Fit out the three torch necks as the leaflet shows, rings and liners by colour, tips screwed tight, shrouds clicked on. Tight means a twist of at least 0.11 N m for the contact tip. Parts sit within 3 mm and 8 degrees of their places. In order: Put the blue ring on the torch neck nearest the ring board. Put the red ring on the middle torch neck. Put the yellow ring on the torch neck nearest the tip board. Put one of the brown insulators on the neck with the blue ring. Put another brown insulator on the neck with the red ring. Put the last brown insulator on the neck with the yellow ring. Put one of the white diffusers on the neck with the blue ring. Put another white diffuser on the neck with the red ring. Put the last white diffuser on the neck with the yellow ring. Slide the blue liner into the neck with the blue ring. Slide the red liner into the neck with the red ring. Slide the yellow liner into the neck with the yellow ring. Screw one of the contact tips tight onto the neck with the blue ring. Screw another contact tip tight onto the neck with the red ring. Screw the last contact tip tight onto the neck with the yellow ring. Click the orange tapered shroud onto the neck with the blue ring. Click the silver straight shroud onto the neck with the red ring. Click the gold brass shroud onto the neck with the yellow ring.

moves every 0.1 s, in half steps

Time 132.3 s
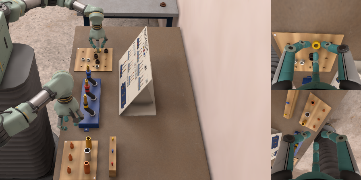C546 R445780472500600500400500497034t500474647i522513646m478513646e396728422 L457836663500600500583500556034t500525646i522487646m478487646e391762684

L498522500
hold
hold
hold
Lt500497500i497502500m503502500
Lt500496500i496502500
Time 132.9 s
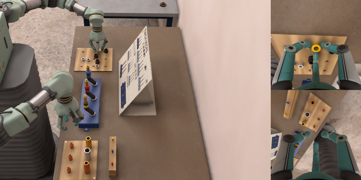C546 R445780472500600500400500497034t500474647i522513646m478513646e396728422 L457839663500600500582500557033t500525646i522488646m479487646e392764683

L498498500i496502500m504502500
Lt500496500i496502500m504502500
Lt500496500i496503500m504502500
L498498498m503502500
Lt500498499i496503498m504503498
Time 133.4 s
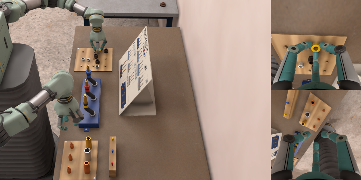C546 R445780472500600500400500497034t500474647i522513646m478513646e396728422 L457839663500600500582500557024t500520647i517490647m483489647e392764683

Lt500495497i491505495m508506495
Lt500491496i488507493m512507493
Lt500491496i489506494m511506494
Li489505495
Lm510506495
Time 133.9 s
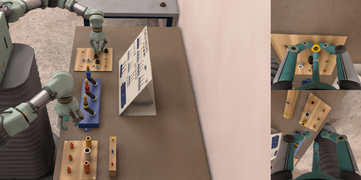C546 R446780472500600500400500497034t500474647i522513646m478513646e396728422 L458839663500600500582500557021t500519646i516491646m484490646e392764683

hold
hold
L498480500
L498460496
L497442482498502500500
L498434460498506500500
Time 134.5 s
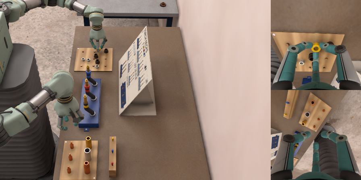C546 R446780473500600500400500497034t500474647i522513646m478513646e396728422 L457834662500600500583500556021t500519646i516491646m484490646e391762684

L497430432496510500500
L496428408496512502500
L496428392496514502500
L496428386496514502500
L494428386496514502500
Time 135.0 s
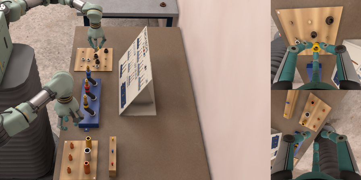C546 R446780472500600500400500497034t500474647i522513646m478513646e396728422 L457820644500600498587501549021t500519646i516491646m484490646e397757681

L494428386494514502500m509507495
L494428386494516502500
L494428386494516502500
L494428386496514502500
L494428386496514500500
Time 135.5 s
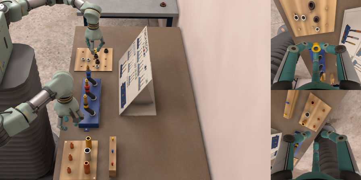C546 R446780472500600500400500497034t500474647i522513646m478513646e396728422 L457805619498600494592504539021t500519646i516491646m484491646e408751673

L494430384496514500500
L494436382494514500500
L495450378494514502500
L495464374494514502500
L495478370494516502500
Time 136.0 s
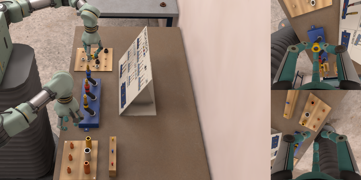C546 R445780472500600500400500497034t500474647i522513646m478513646e396728422 L456794594497600491595505530021t500519646i516491646m484491646e421746658

L495488368494516502500
L495494368496514500500
L495498368496514500500
L495498368494514500500e540510389
L493498368494514500500e534512385
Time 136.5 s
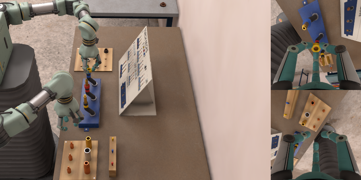C546 R446780472500600500400500497034t500474647i522513646m478513646e396728422 L456792565495599489598507519021t500519646i516491646m484491646e432746636

L493498368494514500500e528508383
L493496370494514500500e523506379
L495496378494514500500
L494498390494514500500
L495504416496512500500
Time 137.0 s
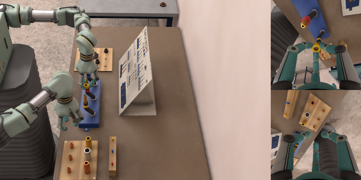C546 R446780472500600500400500497034t500474647i522513646m478513646e396728422 L455792538493599486599508508021t500519646i516491646m484491646e436747612

L496508444496510500500
L497508472
hold
hold
hold
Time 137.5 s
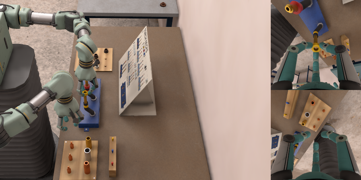C546 R446780472500600500400500497034t500474647i522513646m478513646e396728422 L455794531492599485600508504021t500519646i516491646m484491646e436748605

hold
Lt500491496m509506496
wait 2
L498496504
hold
L496496504
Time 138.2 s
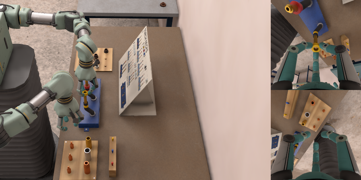C546 R446780472500600500400500497034t500474647i522513646m478513646e396728422 L455794531492598485600508504022t500519646i516491646m483491646e436748605

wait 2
L498498502
hold
L498502502
L498508504
L498512504
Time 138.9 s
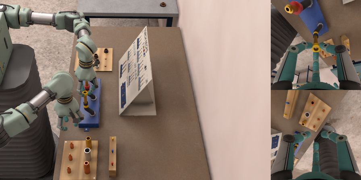C546 R446780472500600500400500497034t500474647i522513646m478513646e396728422 L455795531492598485600508504022t500519646i516491646m483491646e436748606

L498512504
L496512504
L496510504
L498506502
L498502500
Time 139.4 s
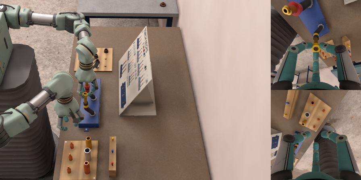C546 R446780472500600500400500497034t500474647i522513646m478513646e396728422 L454797531492598485600508504022t500519646i516491646m483491646e436750606

L496500498i490506495m510505495
L494500498502500498500
L494502498508500494500
L494502498518500489500
L496504498523500487500
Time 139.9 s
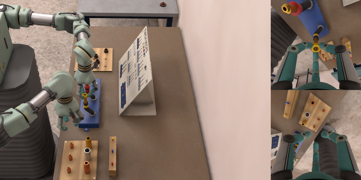C546 R446780472500600500400500497034t500474647i522513646m478513646e396728422 L454798530496599491600504504021t500519646i516491646m484490646e436749604

L496506498522500489500
L498508500516500493500
L498510502
L498512502
L498512502
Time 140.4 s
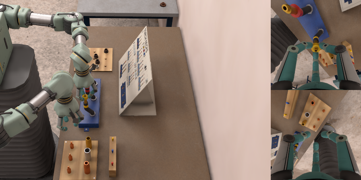C546 R446780472500600500400500497034t500474647i522513646m478513646e396728422 L454801530500600500600500504021t500519646i516491646m484490646e436746599

L498512502
L498512502
L498512502m509507495
L498512502
L498510502
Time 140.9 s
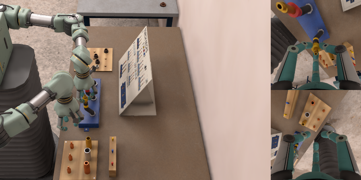C546 R446780472500600500400500497034t500474647i522513646m478513646e396728422 L454804530500600500600500504021t500519646i516491646m484490646e436748599

L498510502
L498512502
L496512502
L496512502
L498512502
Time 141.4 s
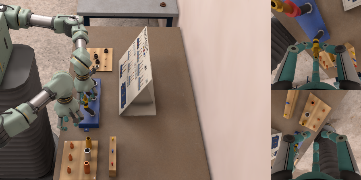C546 R446780472500600500400500497034t500474647i522513646m478513646e396728422 L454807530500600500600500504021t500519646i516491646m484491646e436750599

L498512504
L498512502
L498508502
hold
hold
Lt500494497i492504496m507504497
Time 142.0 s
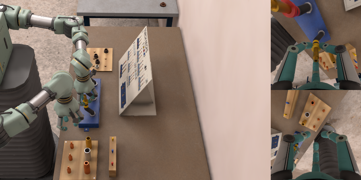C546 R445780472500600500400500497034t500474647i522513646m478513646e396728422 L454809530500600500600500504021t500519646i516491646m484491646e436751599

L498498502t500498499i498501499m502501499
L498496502t500501500i501500500m499500500
L498492502t500502500i502499500m498499500
L498480502t500504500i503498500m497499500
L496462502
L496436504t500502500i502499500m498499500
L496420510i502499500m498499500
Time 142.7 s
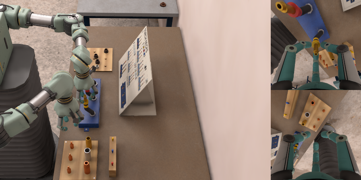C546 R446780472500600500400500497034t500474647i522513646m478513646e396728422 L454802530500600500600500504030t500523646i520489646m480489646e436748599

L499422526t500501500i502499500
L500440548t500502501m498499500e503470536
L501464578
L502482606
L501492626
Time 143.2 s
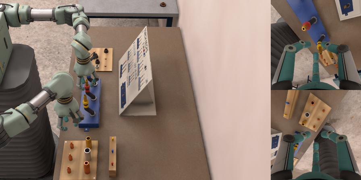C546 R446780472500600500400500497034t500474647i522513646m478513646e396728422 L455793544500600499600500504034t500525647i522488646m478487646e436741610

L501496634
L501496636
L503498636
L503498638
L503498638
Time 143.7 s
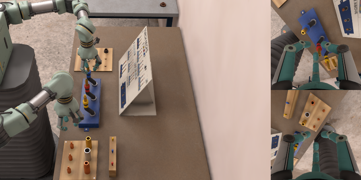C546 R445780472500600500400500497034t500474647i522513646m478513646e396728422 L456793570500600499600500504034t500525647i522488646m478487646e432741636

L503500638
L501506638
L501520634e446514596
L501538628e447528586
L502560618
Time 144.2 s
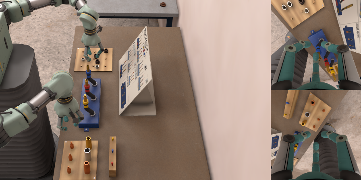C546 R445780472500600500400500497034t500474647i522513646m478513646e396729422 L457797600500600499600500504034t500525647i522488646m478487646e420742659

L502576610
L502586604
L502592600
L500592598
L500592598
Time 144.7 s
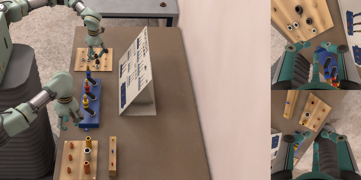C546 R446780472500600500400500497034t500474647i522513646m478513646e396728422 L457816622500600499600500504034t500525647i522488646m478487646e409752672

L500588594
L501582588
L501570566
L500554542
L499534520
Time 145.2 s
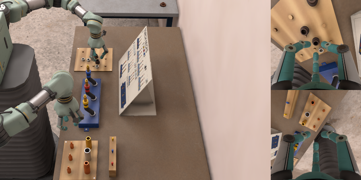C546 R445780473500600500400500497034t500474647i522513646m478513646e396728422 L458832637500600499600500504034t500525647i522488646m478487646e402759677

hold
hold
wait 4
L498496498
hold
hold
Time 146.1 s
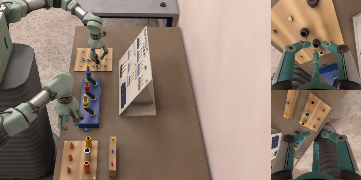C546 R446780472500600500400500497034t500474647i522513646m478513646e396728422 L458833637500600500600500504034t500525647i522488646m478487646e401760677

L498506498t500498500i499501500m501501500
L498516498t500495498i494503498m506503498
L498524498t500499500i499500500m501501500
L498524498t500496498i495503498m505503498
L498516498t500500501i500500501m500500501
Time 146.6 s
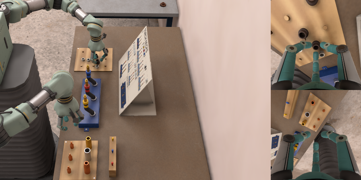C546 R446780472500600500400500497034t500474647i522513646m478513646e396728422 L458837637500600500600500504026t500522645i518490645m482490645e402762677

Lt500496499i495503499m505502499
Lt500493498i492505497m508505497
Lt500502501i503498501m498499501
L498498502i505497502
Lt500506502i507496503m493496503
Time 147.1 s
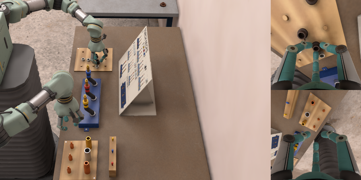C546 R446780472500600500400500497034t500474647i522513646m478513646e396728422 L458837637500600500600500504027t500522646i518490646m482490646e402763677

Lt500502501i503498501m497498501
hold
hold
L498498502
hold
hold
L498498500
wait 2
Lt500494500i496503500m504502500
hold
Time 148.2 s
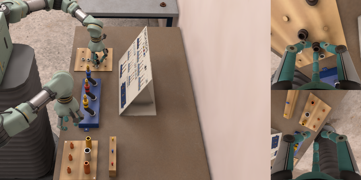C546 R446780472500600500400500497034t500474647i522513646m478513646e396728422 L458838637500600500600500504026t500520647i519489647m481489647e402763677

Lt500494500i496503500m504502500
Lt500495500i495502500m504503500
Li495502500m504503500
Lt500498499i499500499m501501499
Lt500495497i495503497m505503497
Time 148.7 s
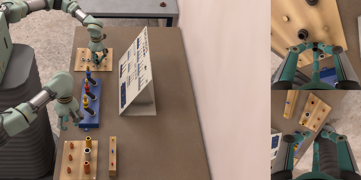C546 R446780472500600500400500497034t500474647i522513646m478513646e396728422 L458838637500600500600500504017t500515647i515492647m485491647e402763677

Lt500492495i490506494m510505494
Lt500490495i488507493m512507493
Li488507494m512507494
hold
hold
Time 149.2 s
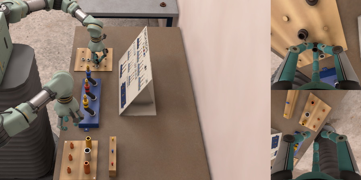C546 R446780472500600500400500497034t500474647i522513646m478513646e396728422 L458838637500600500600500504014t500513646i514492646m486492646e402763677

L498478500t500492497
L498458496
L497432478
L494416456496500502500
L491404432494500504500
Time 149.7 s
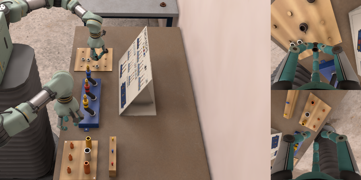C546 R445780472500600500400500497034t500474647i522513646m478513646e396728422 L458827632500600498600500505014t500513646i514492646m486492646e402759677

L489398416492500504500
L490398406492500504500
L488398403492500506500
L488398401492500506500
L488398401492502506500
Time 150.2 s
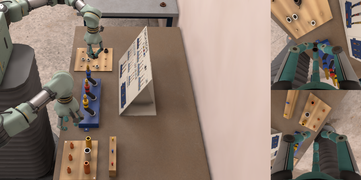C546 R446780472500600500400500497034t500474647i522513646m478513646e396728422 L456806612497600493600504504014t500513646i514492646m486492646e410750671

L488404395492502504500
L488414391492500504500
L486436389492500506500
L486460393492500506500
L489484414492500504500
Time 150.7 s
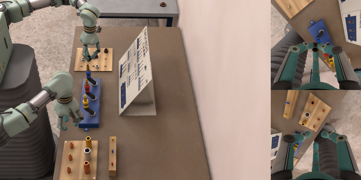C546 R446780472500600500400500497034t500474647i522513646m478513646e396728422 L454791590493599487600507504014t500513646i514492646m486492646e421743658

L492502440492500504500
L495506468
hold
hold
hold
hold
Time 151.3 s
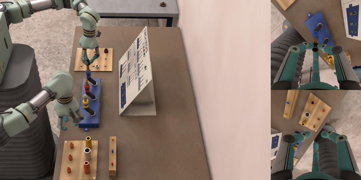C546 R446780472500600500400500497034t500474647i522513646m478513646e396728422 L453792583492598484600509503014t500513646i514492646m486492646e424745653

L498502502
L498506502500500502500
L498510502500500504500
L498512502498500506500
L498512502498500506500
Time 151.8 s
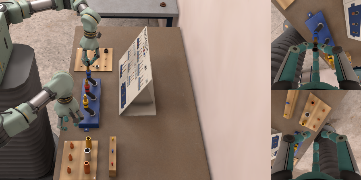C546 R446780472500600500400500497034t500474647i522513646m478513646e396728422 L453794583490598484599511503014t500513646i514492646m486492646e424746653

L498510502
L498508502
L498506502i488505494m512506494
L498504500
L496502498502500498500
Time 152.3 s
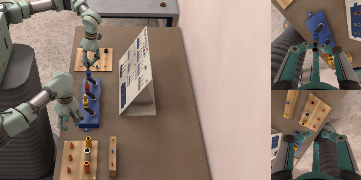C546 R446780472500600500400500497034t500474647i522513646m478513646e396728422 L453796583488598484599512503014t500513646i513492646m486492646e424748653

L494500496506500498500
L494500496514502493500
L494502494520502489500
L494504494523500487500
L494508496518500489500
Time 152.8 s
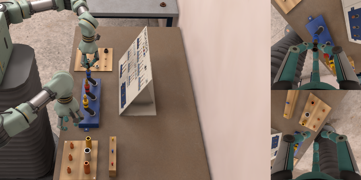C546 R446780472500600500400500497034t500474647i522513646m478513646e396728422 L453797583494600495600506504014t500513646i514492646m486492646e426745650

L496510498512500494500
L498512500
L498512502
L498512502
L498510502
